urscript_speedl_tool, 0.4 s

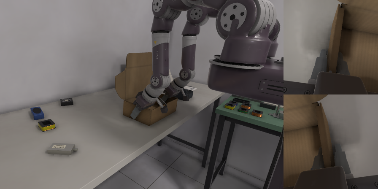R 144 349 980, -43 83 35, 63 0 78, 19. L -4 353 788, -41 85 34, 63 -1 78, 18. Base. Camera 379, 2 30 95, 100 -7 0

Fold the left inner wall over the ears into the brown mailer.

speedl(in_tool([0.011, -0.004, 0.000, -0.01, -0.03, 0.01]), a=5) # right
rq_move(205) # right
speedl(in_tool([0.018, 0.004, -0.022, 0.01, -0.11, -0.02]), a=5) # left
rq_move(205) # left
set_base([0.000, 0.000, 0.000])
